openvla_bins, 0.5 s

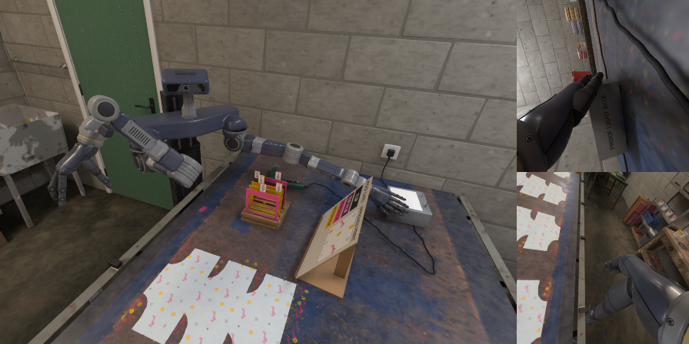R -473 57 699, 8 89 44, -75 35 -57, 96, tips 15 -12 123, 21 106 124, 4 106 125, -13 107 122, -28 104 102. L 619 152 1243, 67 31 68, -55 -41 73, 30, tips 56 -104 74, 26 -143 97, 4 -154 102, -17 -145 98, -40 -123 85. Base. Camera 790, 5 -86 -51

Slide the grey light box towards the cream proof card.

128 129 128 128 128 128 255 128 128 128 128 128 128 128 128 128 128 128 128 128 128 128 132 119 143 128 120 123 79 128 128 128 128 128 128 128 128 128 128 128 128 128 128 128 128 128 128
